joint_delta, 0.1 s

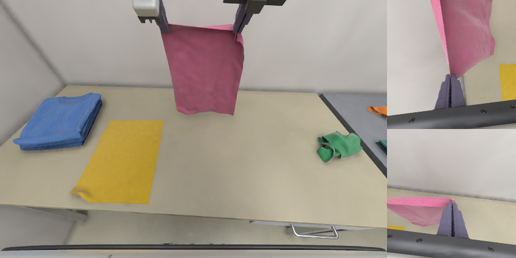R joints 121 27 -99 84 -103 75 64, 656 -134 1236, 71 -3 -71, -7 -100 -3, 3. L joints 135 16 -124 79 100 -55 -32, 668 90 1234, 70 -3 -71, -71 4 -70, 2. Torso joints 402. Base. Head 0 50. Camera 147 0 1367, 64 0 -77, 0 -100 0

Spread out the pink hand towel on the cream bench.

R500500499499499501501502 L499502499501499501501498 B500500500
